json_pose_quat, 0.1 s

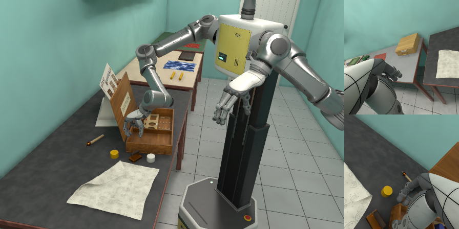R 615 -70 148, -9 1 -100, 64 -76 -7, 39, tips 14 23 134, 26 78 136, 7 78 136, -11 43 71. L 504 449 485, 0 0 -100, -100 0 0, 104, tips 9 10 133, 25 -112 135, 7 -113 135, -11 -113 131. Base. Camera 1078 996 868, -48 -75 -46, -86 51 6
{"right": {"position": [0.615, -0.070, 0.148], "rotation": [0.021, -0.938, -0.344, 0.038], "gripper": 0.039, "thumb": [0.014, 0.023, 0.134], "index": [0.026, 0.078, 0.136], "middle": [0.007, 0.078, 0.136], "ring": [-0.011, 0.043, 0.071]}, "left": {"position": [0.504, 0.449, 0.485], "rotation": [0.001, 0.707, -0.707, 0.000], "gripper": 0.104, "thumb": [0.009, 0.010, 0.133], "index": [0.025, -0.112, 0.135], "middle": [0.007, -0.113, 0.135], "ring": [-0.011, -0.113, 0.131]}, "base": [0.000, 0.000, 0.000]}

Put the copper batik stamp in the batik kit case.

{"right": {"position": [0.616, -0.066, 0.137], "rotation": [0.014, -0.962, -0.269, 0.035]}}
